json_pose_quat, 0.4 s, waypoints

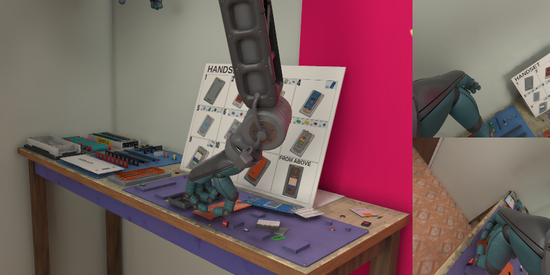R 182 -464 13, 18 10 -98, -26 97 5, 3, tips 17 33 106, 18 60 107, 6 43 74, -10 40 66. L 340 -21 445, 0 0 -100, -100 0 0, 96, tips 15 12 123, 21 -106 124, 4 -106 125, -13 -107 122. Base. Camera -343 -997 296, 68 71 -18, 73 -69 2
{"right": {"position": [0.182, -0.464, 0.013], "rotation": [0.095, -0.126, 0.987, 0.036], "gripper": 0.003, "thumb": [0.017, 0.033, 0.106], "index": [0.018, 0.060, 0.107], "middle": [0.006, 0.043, 0.074], "ring": [-0.010, 0.040, 0.066]}, "left": {"position": [0.340, -0.021, 0.445], "rotation": [0.000, 0.707, -0.707, 0.000], "gripper": 0.096, "thumb": [0.015, 0.012, 0.123], "index": [0.021, -0.106, 0.124], "middle": [0.004, -0.106, 0.125], "ring": [-0.013, -0.107, 0.122]}, "base": [0.000, 0.000, 0.000]}

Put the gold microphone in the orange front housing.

{"right": {"position": [0.181, -0.470, 0.009], "rotation": [0.098, -0.127, 0.986, 0.034], "gripper": 0.004, "thumb": [0.017, 0.034, 0.106], "index": [0.018, 0.061, 0.107], "middle": [0.006, 0.044, 0.074]}}
